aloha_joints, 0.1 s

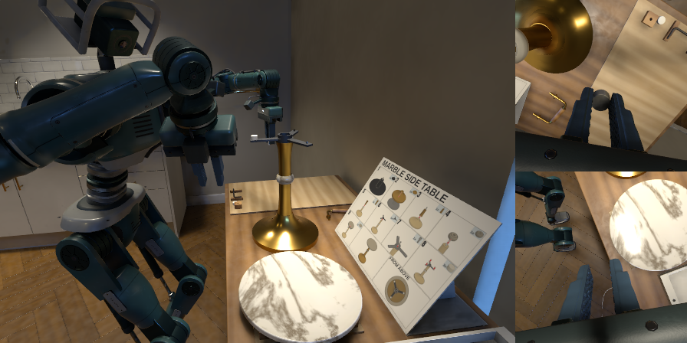R joints 74 80 -53 111 -64 97 -54, 369 -316 372, 0 41 -91, 100 2 1, 21. L joints 100 48 -93 104 97 -93 80, 456 213 307, 1 0 -100, -42 91 0, 19. Torso joints 404. Base. Camera 496 -785 559, -8 93 -35, 100 8 -4
[1.746, 0.846, -1.619, 1.809, 1.699, -1.619, 1.400, 0.17, 1.299, 1.395, -0.926, 1.943, -1.110, 1.698, -0.950, 0.19, 0.404, 0.000, 0.000, 0.000]

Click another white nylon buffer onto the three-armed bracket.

[1.806, 0.756, -1.570, 1.675, 1.754, -1.708, 1.368, 0.00, 1.299, 1.395, -0.926, 1.942, -1.110, 1.698, -0.950, 0.19, 0.404, 0.000, 0.000, 0.000]
